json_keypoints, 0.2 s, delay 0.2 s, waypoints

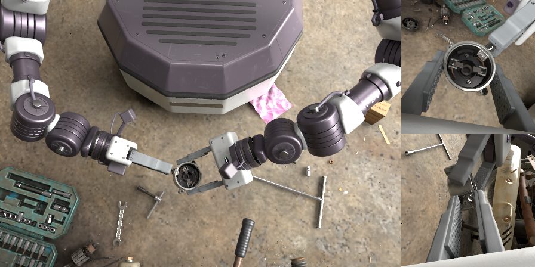R 463 -44 208, 24 94 -26, 15 23 96, 19. L 474 -13 193, 27 -84 -47, -91 -38 15, 59. Camera 609 26 943, -30 -1 -95, -5 100 0
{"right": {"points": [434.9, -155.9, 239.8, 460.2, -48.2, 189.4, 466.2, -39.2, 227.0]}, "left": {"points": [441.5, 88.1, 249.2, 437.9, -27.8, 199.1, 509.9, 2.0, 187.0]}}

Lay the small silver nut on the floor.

{"right": {"points": [434.3, -155.4, 239.3, 453.0, -45.4, 191.0, 472.2, -40.8, 224.8]}, "left": {"points": [441.8, 88.2, 249.4, 442.0, -25.9, 198.7, 505.6, 0.0, 188.1]}}
